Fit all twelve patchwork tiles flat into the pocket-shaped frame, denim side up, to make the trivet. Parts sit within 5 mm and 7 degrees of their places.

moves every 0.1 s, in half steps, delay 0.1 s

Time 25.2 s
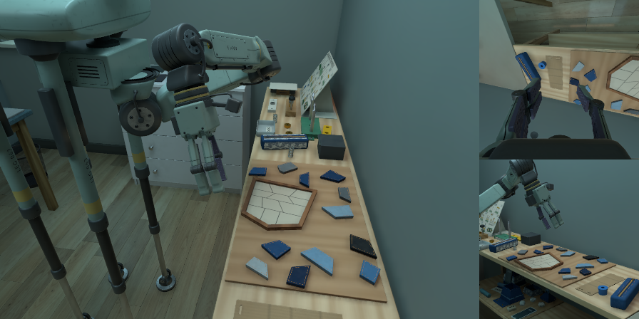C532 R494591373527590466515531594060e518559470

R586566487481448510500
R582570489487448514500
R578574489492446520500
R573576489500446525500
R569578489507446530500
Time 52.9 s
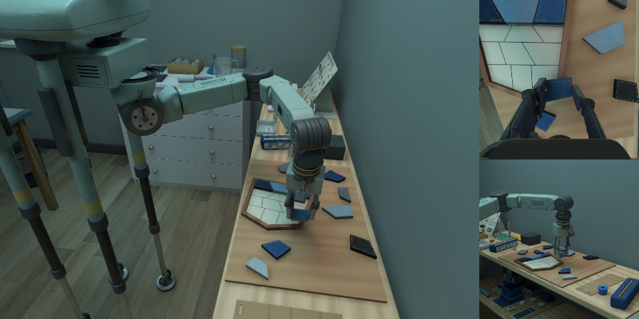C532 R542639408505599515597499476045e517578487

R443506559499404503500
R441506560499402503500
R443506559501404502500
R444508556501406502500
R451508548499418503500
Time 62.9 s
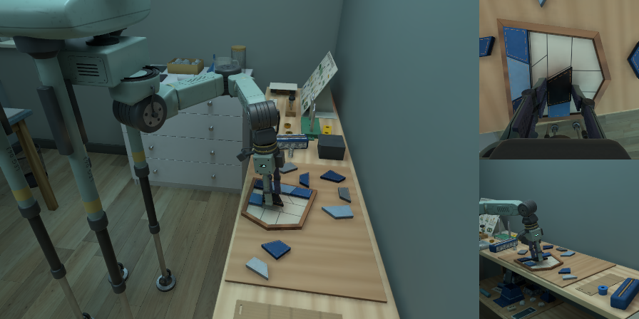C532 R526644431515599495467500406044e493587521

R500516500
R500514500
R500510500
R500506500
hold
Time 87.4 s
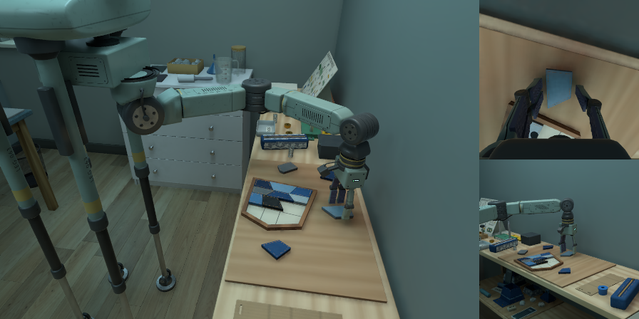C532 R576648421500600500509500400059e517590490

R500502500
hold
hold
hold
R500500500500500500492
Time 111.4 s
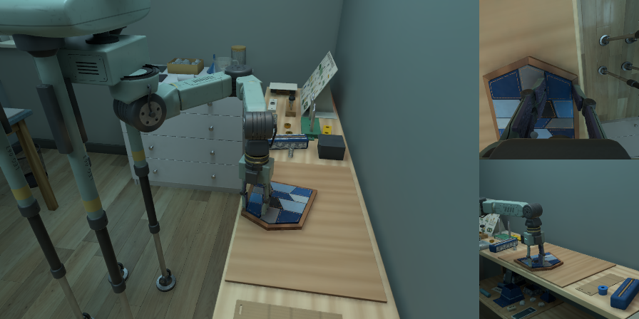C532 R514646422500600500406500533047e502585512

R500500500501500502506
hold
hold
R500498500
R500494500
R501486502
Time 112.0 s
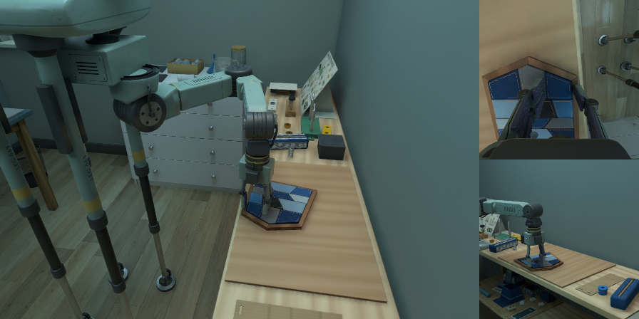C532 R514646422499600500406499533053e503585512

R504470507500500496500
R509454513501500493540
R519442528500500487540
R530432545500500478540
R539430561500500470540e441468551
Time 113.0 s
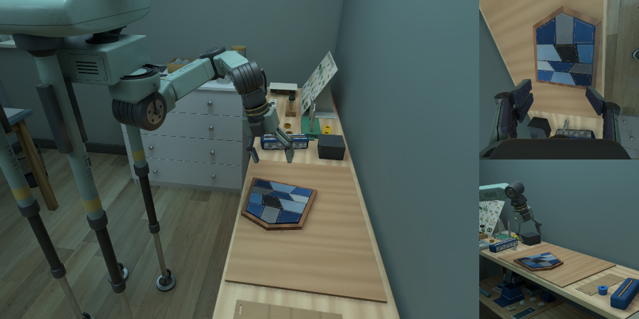C532 R528618444535594500412533533097e480574530

R523492535501500481500
R513496520501500488500
R505500506
hold
R500500500
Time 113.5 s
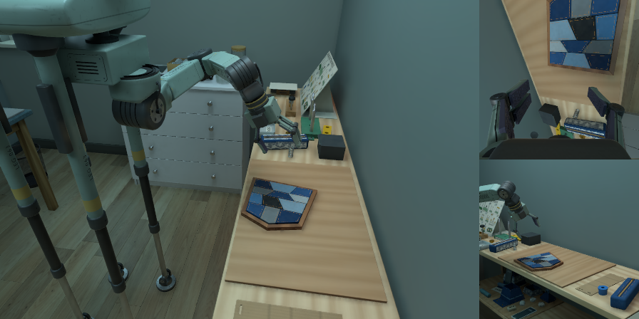C532 R534616452549587500418546534099e470577535

hold
hold
hold
hold
hold
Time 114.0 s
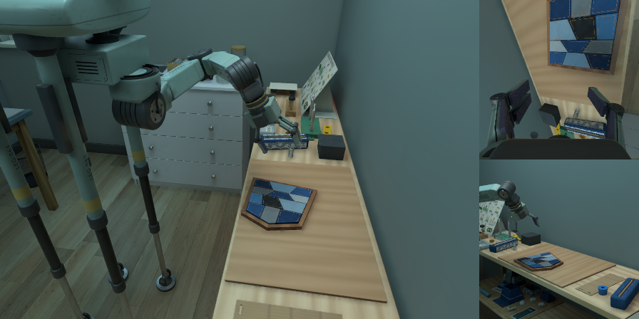C532 R534616452548587500418546534099e470577535

hold
hold
hold
hold
hold
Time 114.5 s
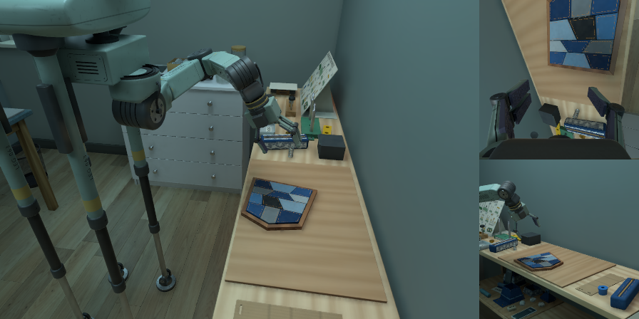C532 R534616452548587500418546534099e470577535

done
